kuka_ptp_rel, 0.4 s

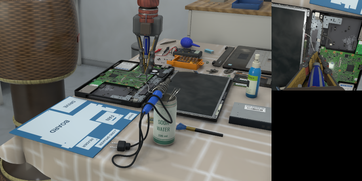R joints 38 31 38 83 0 28 65, 480 -349 81, -1 1 -100, -97 23 1, 11. Torso joints 265. Base. Camera 416 -1443 457, 2 92 -39, 100 -2 1

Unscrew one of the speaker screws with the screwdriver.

PTP_REL {A1 -0.55, A2 1.67, A3 -0.30, A4 -1.68, A5 0.30, A6 0.12, A7 12.37}
GRIP(1.4)
